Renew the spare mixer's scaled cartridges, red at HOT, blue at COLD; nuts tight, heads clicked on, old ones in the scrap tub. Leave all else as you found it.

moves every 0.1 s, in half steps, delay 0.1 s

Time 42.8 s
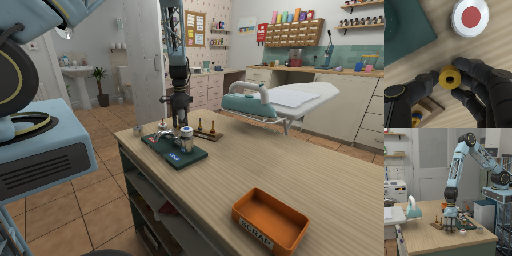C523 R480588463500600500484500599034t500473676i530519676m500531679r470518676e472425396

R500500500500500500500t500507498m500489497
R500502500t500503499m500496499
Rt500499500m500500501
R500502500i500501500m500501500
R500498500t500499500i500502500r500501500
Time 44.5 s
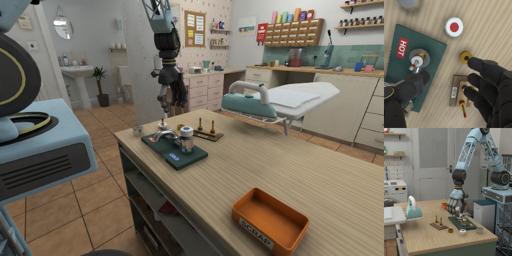C523 R470557447503600504559495581067t500456676i530542678m500546678r470542678e445397374

R464506438500538500500m500498500
R470510451500526500500
R483508472
R494502489498504499500
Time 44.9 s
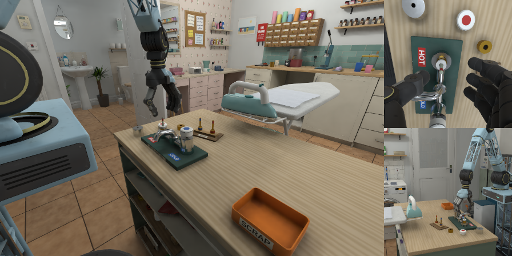C523 R462559435505600505577493563065t500455676i530543678m500544678r470542678e439393371

hold
hold
R499524502t500501500i500499500m500499500r500499500
R497548501t500504500i500495500m500495500r500495500
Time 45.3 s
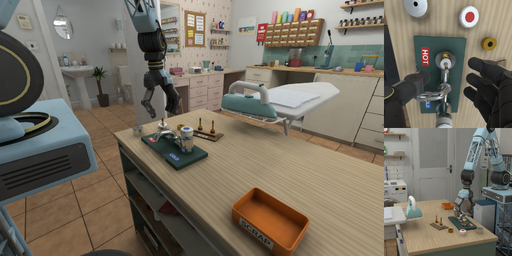C523 R462559435505600504578494563065t500455676i530543678m500544678r470542678e439394372

R497566501t500508500i500492500m500492500r500492500
R500566500t500511500i500489500m500490500r500490500
R501554498502500501500t500512500i500488500m500489500r500489500
R500538500t500512500i500488500m500488500r500488500
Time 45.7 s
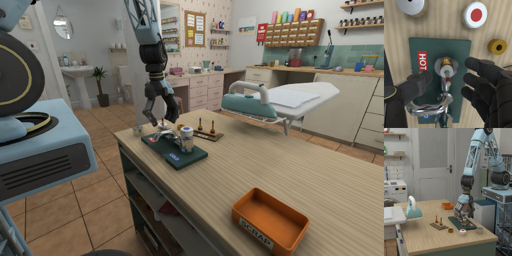C523 R462571435505600503577494563052t500462676i530536678m500537678r470536678e442399381

R501518498t500512500i500489500m500488500r500488500
Rt500506500i500494500m500494500r500495500
Rt500505500i500495500m500495500r500495500
Rt500501500i500499500m500499500r500499500
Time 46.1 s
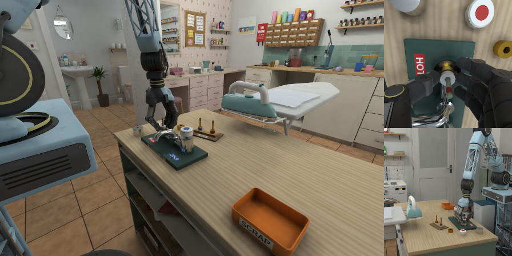C523 R462576435505600504577494563026t500474676i530523679m500524678r470523678e444402385

Rt500504499i500498499m500498499r500498499
Rt500506498i500497499m500497499r500497499
R500496500t500507498i500497499m500496499
R500480500t500508498i500497499m500495499r500497499
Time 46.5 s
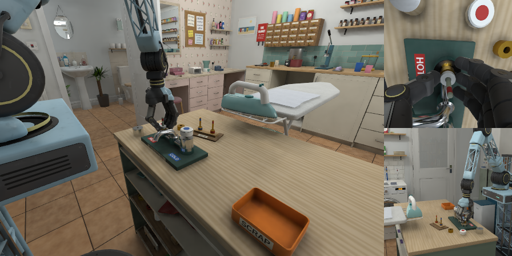C523 R462576435505600504577494563024t500476676i530519678m500523678r470520677e444402385

R502462501i500497499
R502448501m500494498r500498499
R502442501m500493498r500498500
R500436500i500499500
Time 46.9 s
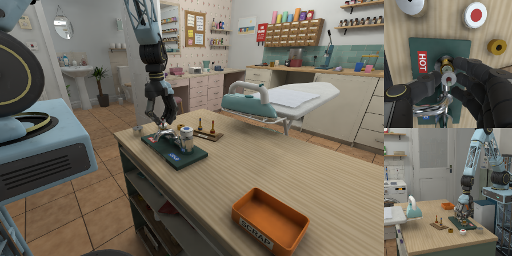C523 R462568435505600504577494563022t500478675i530517677m500523678r470517677e442398379

R503436499500502500500
R515448500500512500500i500499500m500492498
R533466503499526502500t500506498
R561486505497550501500
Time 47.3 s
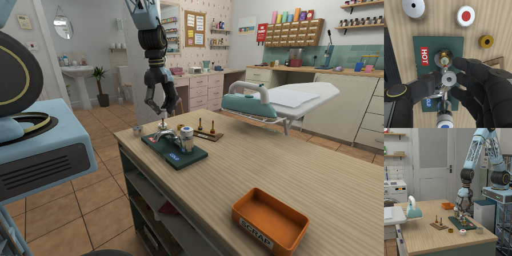C523 R465555435505600504583494556022t500478675i530516677m500523679r470516677e438392369

R582498505498574499500
R591506504500590500500
R590508506500598500500
R591510504500602500500
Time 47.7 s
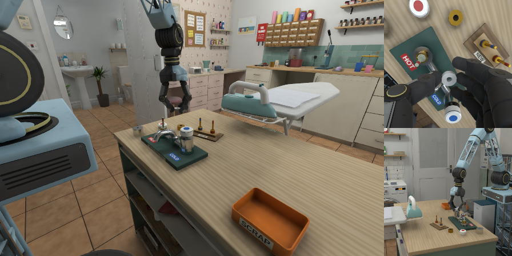C523 R481555436505600500600495506022t500478675i530515677m500523679r470516677e440395373

R588510507501602498500
R587510504499600497500e517530543
R587510504499600497500e521532545
R595510506501598498500
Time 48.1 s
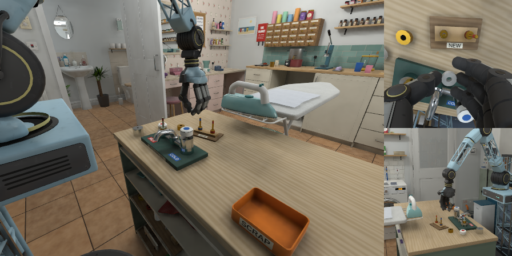C523 R499557437504600496577494437022t500478675i530515677m500523679r470516677e444401382

R597510504501590498500
R583508503500568500500
R559506502500542500500
R532502500501520498500
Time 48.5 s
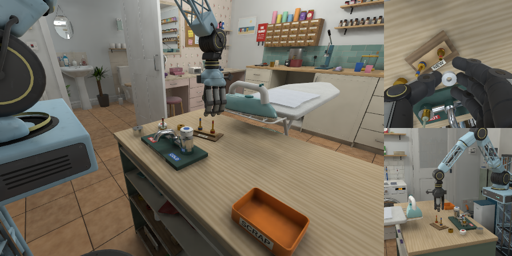C523 R519559437501600494527494404022t500478675i530515677m500523679r470516677e452410392

hold
hold
hold
hold
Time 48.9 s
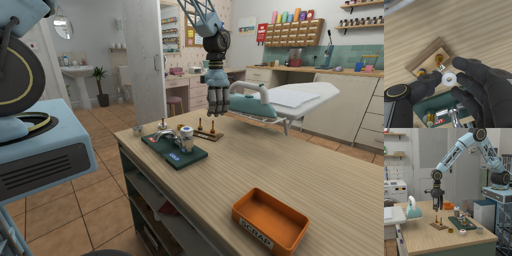C523 R520559437501600494524494403022t500478675i530515677m500523679r470516677e452410392

R498500510
R496500520
R497500525
R498500521
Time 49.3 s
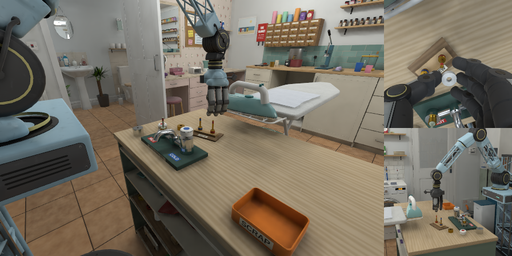C523 R520560441501600494525494403022t500478675i530515677m500523679r470516677e452411394

R499500513
hold
hold
hold
R499516502
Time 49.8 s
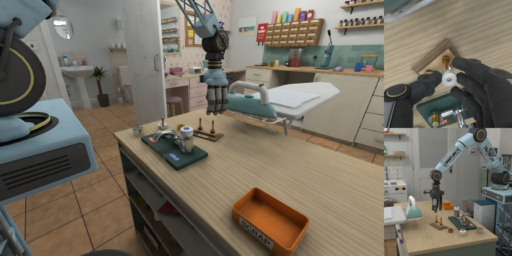C523 R520560442501600494525494403022t500478675i530515677m500523679r470516677e451412395

R499534502
R499546502
R499542502
R498534499
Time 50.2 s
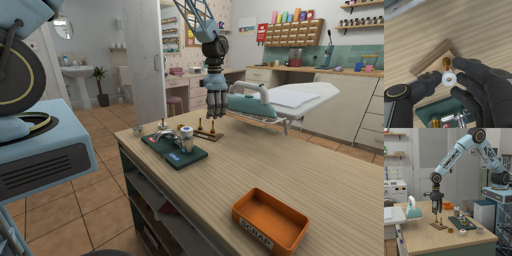C523 R520565443501600494525494403022t500478675i530515677m500523679r470516677e453415398

R498526499
hold
R501504498
hold
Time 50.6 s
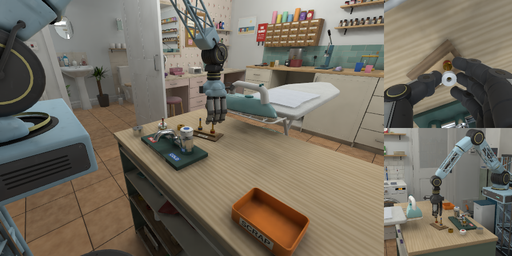C523 R519571443501600494525494403022t500478675i530515677m500523679r470516677e455417400

hold
R500516500
R500534500t500505499m500491497
R500546500
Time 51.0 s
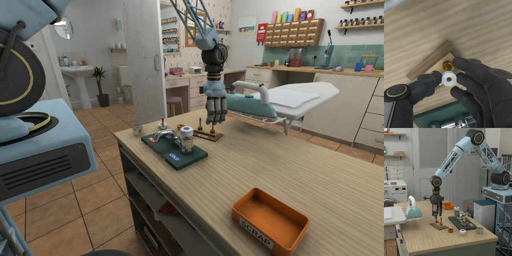C523 R519573443501600494525494403022t500478675i530515677m500523679r470516677e456419401

R500542500
R500532500
R500520500
R500510500t500504499m500493498
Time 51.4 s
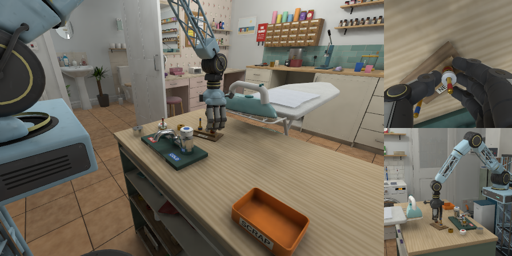C523 R519581443501600494525494403022t500478676i530515677m500523678r470516677e458423404

hold
Rt500503499
hold
Rt500503499i500501501m500494498r500501501
Rt500495502i500517505m500504502r500517505
